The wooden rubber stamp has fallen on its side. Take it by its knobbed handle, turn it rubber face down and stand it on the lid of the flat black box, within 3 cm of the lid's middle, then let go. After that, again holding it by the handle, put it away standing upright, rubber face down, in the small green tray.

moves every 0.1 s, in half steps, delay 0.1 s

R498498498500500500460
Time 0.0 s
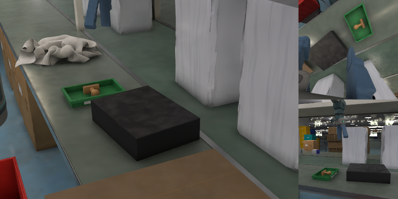C525 R463593591500600500536500593090e382479588

R494510502502504502500
R490532510508510504500
R486552516512518508500
R484560516516524512500
R482562518520528514500
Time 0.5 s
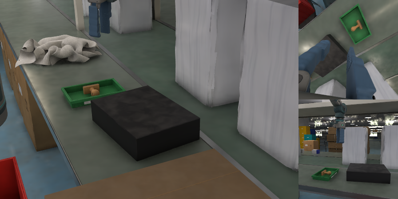C525 R461602594495600507546496588050e388482587

R482562520522530514500
R482562520522528516500
R482562520520528516500
R484562520520528514500
R484562520520530514500
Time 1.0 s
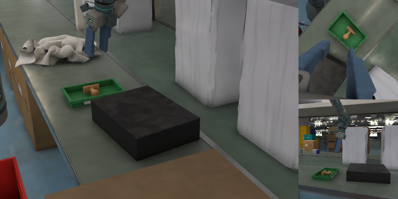C525 R458619600486595528568489572050e399491584

R484560520522530514500
R484560522522528514500
R486558520520528514500
R486556520518528512500
R486552520516524510500
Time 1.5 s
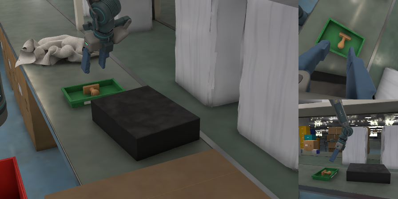C525 R455635605484586548586488550050e410502579

R488548518514518508500
R490538514510512506500
R494526510506508504500
R494512506
hold
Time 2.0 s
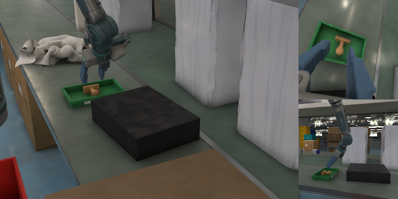C525 R453645609484581556591490540050e415510577

hold
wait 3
R498496498
R496494498
hold
hold
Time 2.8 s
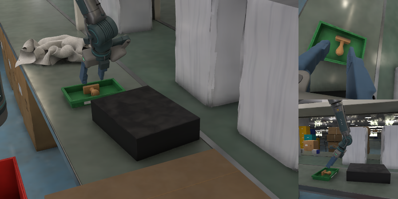C525 R453644609485582556591490540050e415509577

hold
R496520504500502500495
R494544508
R494560510
R494558508
R492548506
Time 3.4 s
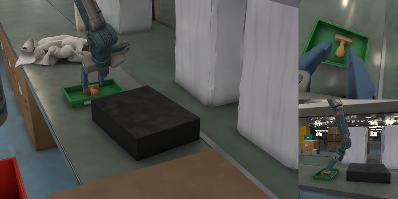C525 R452654610485581556591490540045e420517578

R490534504
R492520502
R494510500
hold
hold
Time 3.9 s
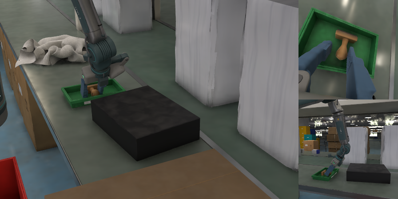C525 R451661611485581556591490540045e422521578

R498498500500502500472
hold
hold
hold
hold
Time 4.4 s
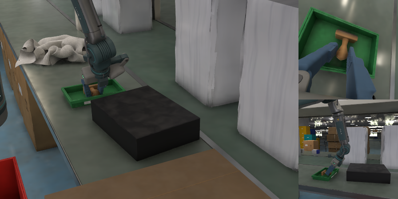C525 R451661611485581556592490539029e422521578

hold
R498474496492500498500
R500450494482502494500
R506428488472504492500
R510422480466506492500
R520420470462506492500
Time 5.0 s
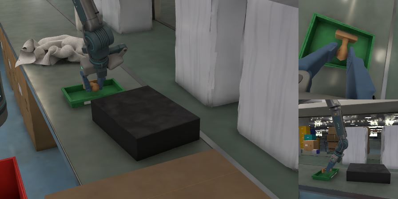C525 R452651610490589545592491538029e413507583

R524426462462506492500
R530434452460506492500
R536442442460506490500
R542450436460506490500
R546458432460508490500
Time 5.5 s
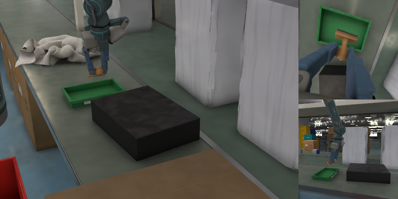C525 R459634598499599513594496535029e402494588

R550464428460508490500
R550470424460508490500
R550478422460506490500
R550482422458506490500
R552484420458508490500
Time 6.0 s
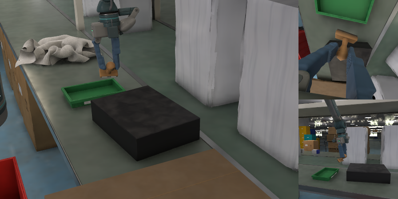C525 R472627580507598480596499530029e403495590

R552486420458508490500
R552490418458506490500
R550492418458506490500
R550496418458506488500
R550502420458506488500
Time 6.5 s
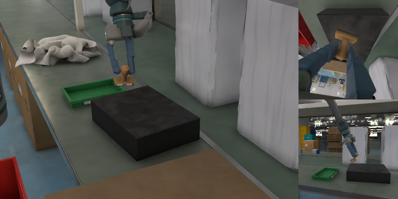C525 R486624560512584447597501523029e411504590

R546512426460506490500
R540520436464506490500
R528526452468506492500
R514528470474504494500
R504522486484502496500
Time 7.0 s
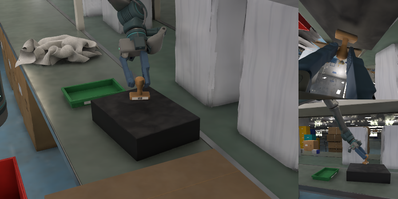C525 R496629545514564424598499518029e422520591

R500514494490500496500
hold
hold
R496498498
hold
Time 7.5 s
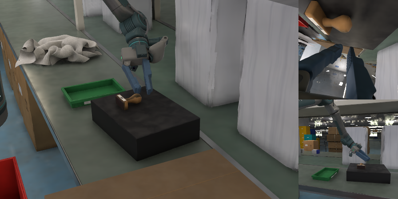C525 R497632544515559420598498518017e423523592

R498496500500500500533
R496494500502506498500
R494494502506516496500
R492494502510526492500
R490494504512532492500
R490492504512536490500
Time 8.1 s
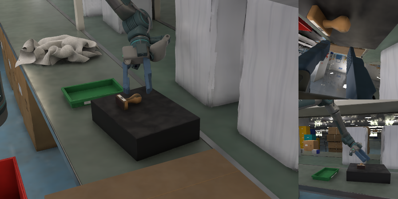C525 R496631544507562422600494505050e424524591

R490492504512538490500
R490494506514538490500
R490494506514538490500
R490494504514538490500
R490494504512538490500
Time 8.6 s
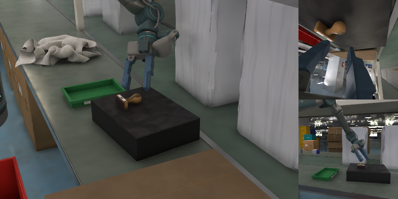C525 R494630546488571430595487471050e426527588

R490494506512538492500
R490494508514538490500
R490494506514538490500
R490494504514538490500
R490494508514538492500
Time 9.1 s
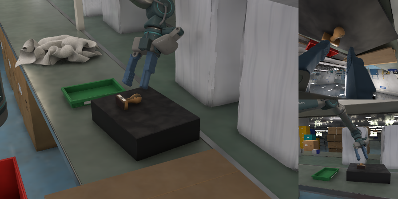C525 R492629548473580446578485439050e427530584

R492494508514538490500
R492494508512536490500
R492494506512534490500
R492496506510530492500
R492498506508524494500
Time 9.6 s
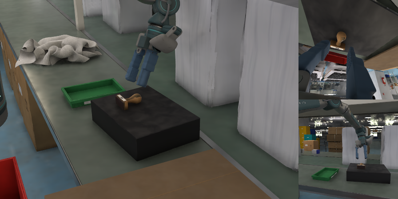C525 R491629550466588467551488415050e427530578

R492500504506516496500
R494500502504510498500
hold
hold
hold
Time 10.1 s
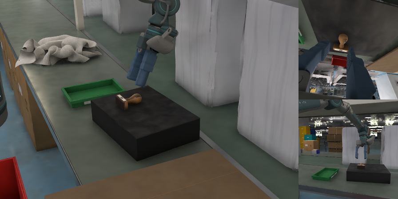C525 R490629551465589472544489411050e427531577

R494516496500500500495
R490536494
R488548494
R490546496
R490538498
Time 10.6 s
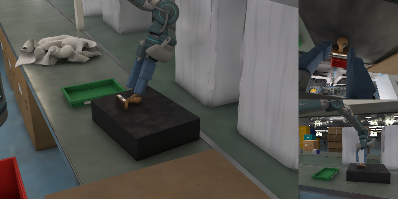C525 R488639550465589472544490411045e428535576

R490530500
R490518502
R494510502
hold
hold
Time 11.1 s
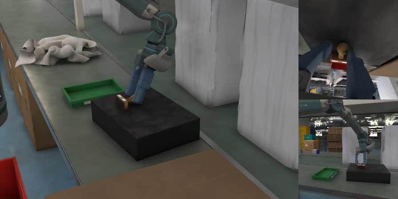C525 R487643550465589472544489411045e429537576

R498496498502500498472
hold
R496496498500500500500
hold
hold
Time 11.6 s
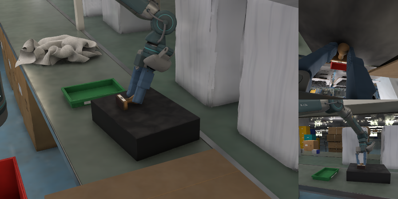C525 R487643550465589472544490411029e429536576

hold
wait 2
R498486500506498492500
R498474500512494486500
R500466500520490478500
R500468500526490472500
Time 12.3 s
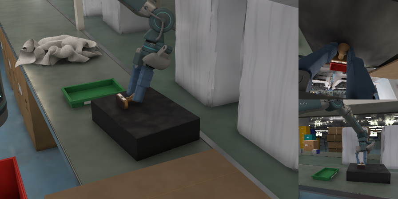C525 R488640550471593476546491412029e425527574

R502470498528490470500
R504468498528488470500
R504468498526488470500
R504468500526488470500
R502468500528488470500
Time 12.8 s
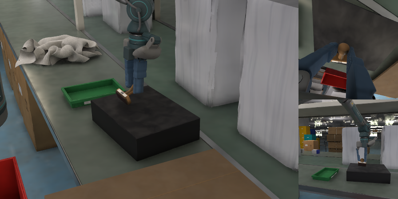C525 R489633550498600497554498416029e414510567

R504468498528488470500
R506468496528488470500
R506468496528488470500
R506468494528488470500
R508470492528488470500
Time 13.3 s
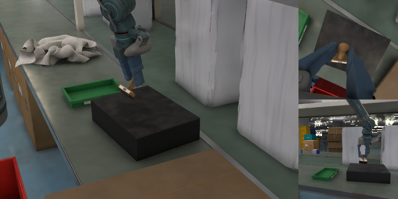C525 R491626550523595522563503422029e406503559

R510474486528488470500
R512482482528488470500
R514492480528488468500
R516502482526488468500
R512514486526488468500
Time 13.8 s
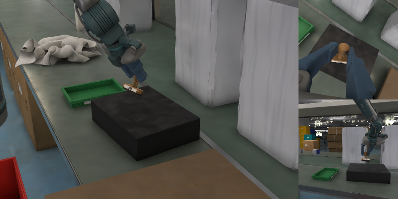C525 R494622546542578546572503430029e405508546

R508520492528488468500
R506524498526488470500
R504524500524490472500
R502522502520492478500
R500520504516494482500
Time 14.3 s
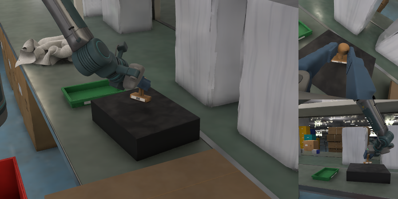C525 R496628544553553566578498438029e409524535

R500514504510496488500
R500508502506498492500
R498502502
hold
R498498504
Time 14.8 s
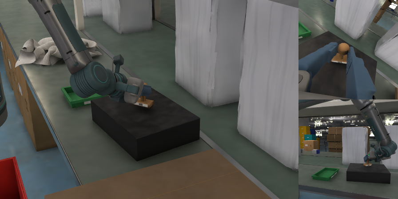C525 R497631544555544571580496440029e410529532

hold
hold
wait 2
R498498504
hold
hold
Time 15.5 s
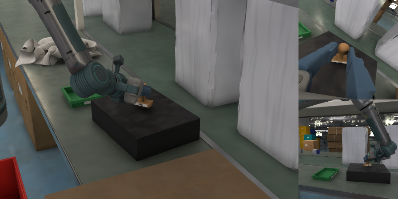C525 R497631544555544571580496440029e410529533

hold
R500500502
R500504502
R498508502
R498508502
R498506502
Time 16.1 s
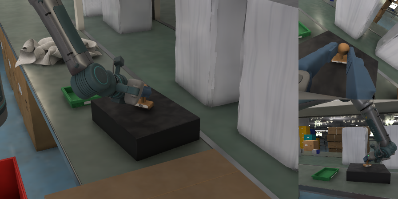C525 R497632544555544571580496440029e411531532

R498506502
R498508502
R498496502
R498496502
hold
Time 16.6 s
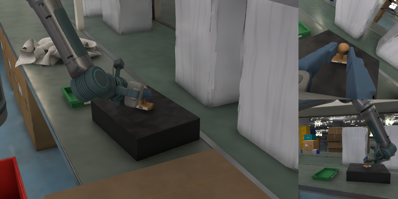C525 R497633544555544571580496440029e411531532

hold
hold
hold
R498498502500500500520
hold
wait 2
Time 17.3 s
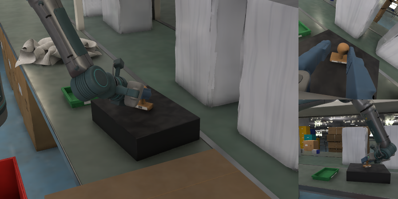C525 R497633544555544571580496440049e411531532

R498496500498500502500
R498490490492500506500
R496484482486500514500
R494478480478502520500
R494478482474504524500
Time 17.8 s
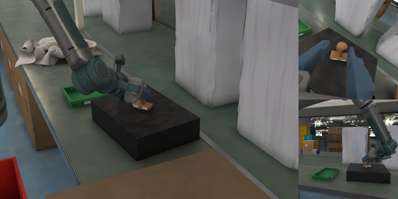C525 R496631541551555566580498440049e409525534

R492476486476502522500
R492478490482502518500
R494482494488502512500
R496486498492500508500
hold
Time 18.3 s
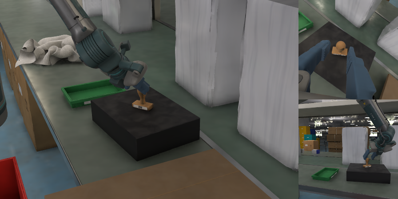C525 R495627539544570556579500439049e407517539

hold
hold
R500500504500500500496
R504510514
R510520524
R512528530
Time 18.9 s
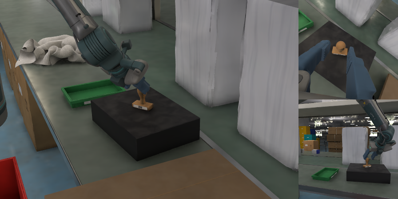C525 R496628540543571556579500439045e409518540

R512528530
R508522526
R504516522
R500510516
R500504510
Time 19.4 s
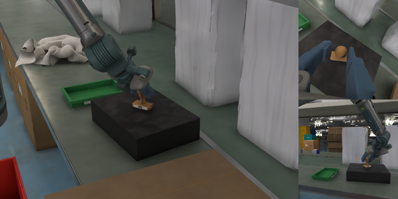C525 R498635546543571556579500439045e412521542

R498500504
hold
hold
R498496502500500500470
hold
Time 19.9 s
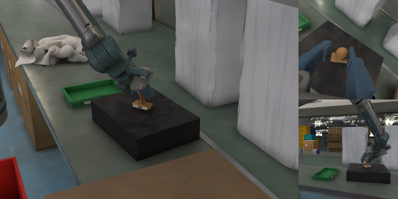C525 R498635547543571556579500439045e412521542

hold
hold
hold
hold
hold
hold
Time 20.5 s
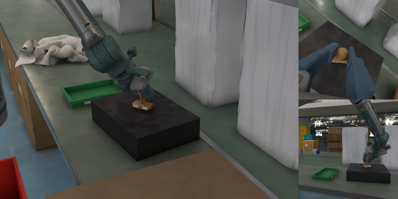C525 R498635547543571556579500439026e412521542

R492484508
R484468522500498500500
R466460548500492498500
R450466572500484500500
R440476588500476500500
R436482594500472500500
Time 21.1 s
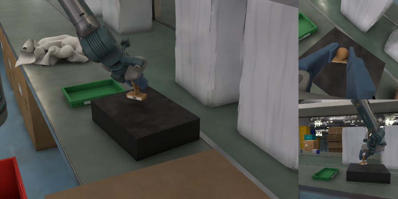C525 R491628558540571559583499444026e408511549

R434490596502470500500
R432494596502470502500
R432496596500470502500
R432498594500470500500
R432502594500470500500
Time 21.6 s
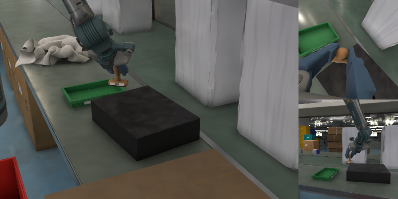C525 R475627582524571566594499467026e407503559

R432508594502470502500
R434516592502470502500
R434526588502470500500
R436538584500472500500
R442550576500472500500
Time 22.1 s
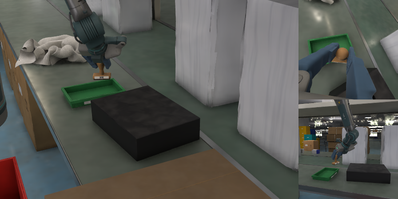C525 R458632605506571571600500492026e410504570

R454560558500474500500
R468562538500476500500
R480552520500484500500
R490540510500492500500
R494526502500496500500
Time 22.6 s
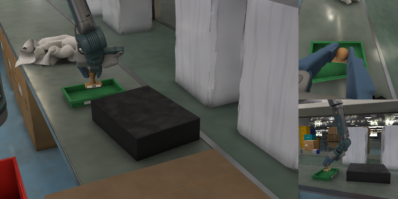C525 R449647617492571570599500511026e418514576

R496514500
R498504498
hold
hold
hold
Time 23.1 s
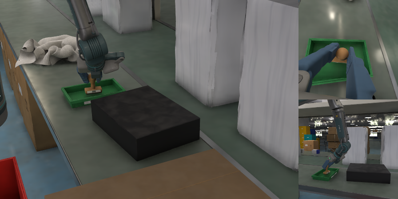C525 R449650617491571570599500513026e419516576

hold
R498496496
hold
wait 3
R496502500
R496506500
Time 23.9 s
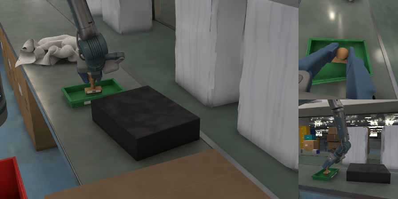C525 R449650617491571570599500513026e419516575

R498508500
R498508498
R498508498
R496508498
R498508500
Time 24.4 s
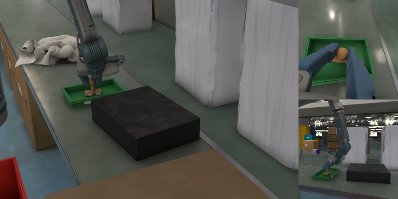C525 R449653616491571570599500513026e421519575

R498508500
R498498500
hold
hold
hold
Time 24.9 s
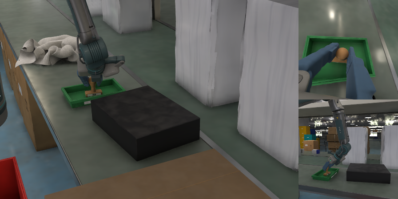C525 R449653616491571570599500513026e421519575

hold
hold
R496498500500500500523
hold
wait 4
R502492496
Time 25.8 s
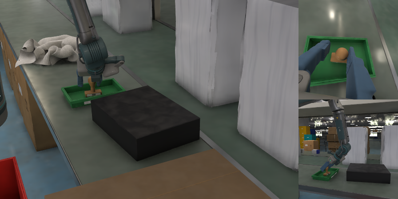C525 R449653617491571570599500513049e421519575

R508482486
R514466474
R514442460
R510422456
R504408464
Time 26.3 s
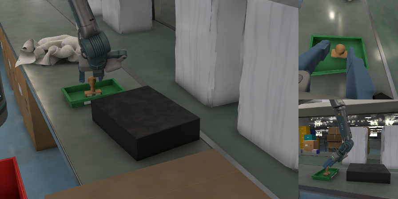C525 R452642609491571570599500512049e416511571

R502410476
R500422486
R498440492
R498460496
R498476498
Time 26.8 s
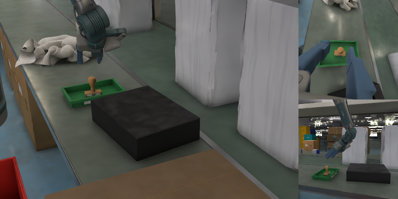C525 R453625605491571570599500512049e407500571

hold
hold
R498498500
hold
hold
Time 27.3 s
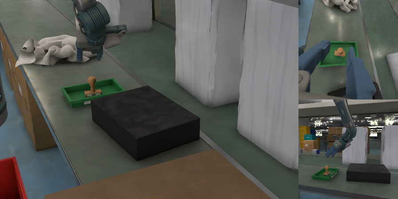C525 R453624605491571570599500513049e406499571

hold
hold
hold
hold
hold
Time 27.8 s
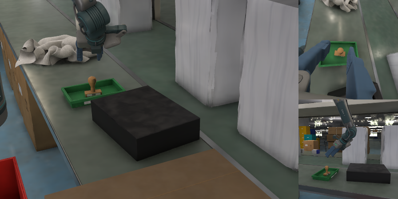C525 R453624605491571570599500513049e406499571

done
